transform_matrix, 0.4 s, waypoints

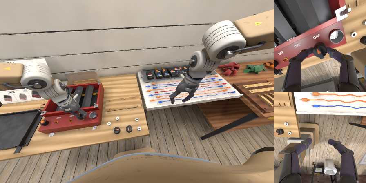R 327 -271 1049, -1 0 -100, -1 -100 0, 45, tips 0 -31 146, 0 30 146. L 377 285 946, -1 0 -100, -37 -93 0, 30, tips 0 23 145, 0 -24 146. Base. Camera 93 -11 1456, 63 -10 -77, -15 -99 0
right matrix: 1.000 -0.009 -0.005 0.327 -0.009 -1.000 0.005 -0.271 -0.005 -0.005 -1.000 1.049; gripper: 0.045; thumb: 0.000 -0.031 0.146; index: 0.000 0.030 0.146
left matrix: 0.928 -0.371 -0.010 0.377 -0.371 -0.929 0.002 0.285 -0.011 0.002 -1.000 0.946; gripper: 0.030; thumb: 0.000 0.023 0.145; index: 0.000 -0.024 0.146
base: 0.000 0.000 0.000

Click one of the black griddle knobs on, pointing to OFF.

right matrix: 1.000 -0.009 -0.006 0.327 -0.009 -1.000 0.005 -0.271 -0.006 -0.005 -1.000 1.049; index: 0.000 0.030 0.147
left matrix: 0.929 -0.371 -0.006 0.377 -0.371 -0.929 0.003 0.284 -0.006 -0.001 -1.000 0.944; gripper: 0.015; thumb: 0.000 -0.003 0.134; index: 0.000 0.015 0.127
base: 0.000 0.000 -0.001
